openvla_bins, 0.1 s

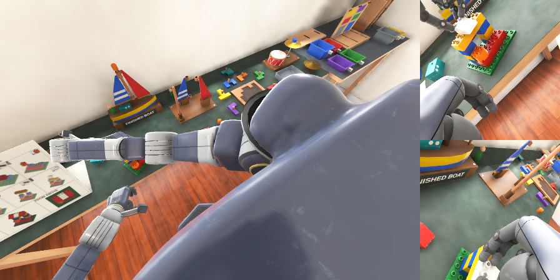R -379 36 686, 2 47 88, 57 -73 37, 18, tips 15 28 124, 24 59 125, 6 62 123, -10 40 66, -21 39 60. L -322 256 638, 0 50 87, 38 80 -46, 42, tips 15 -18 124, 24 -75 125, 6 -76 125, -10 -41 66, -21 -39 60. Base. Camera 725, 0 -50 -87

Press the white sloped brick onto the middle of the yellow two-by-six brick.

128 128 128 128 128 128 52 128 128 128 128 127 128 128 128 128 128 128 128 128 128 128 128 128 128 128 128 128 113 128 128 128 128 128 128 128 128 128 128 128 128 128 128 128 128 128 128
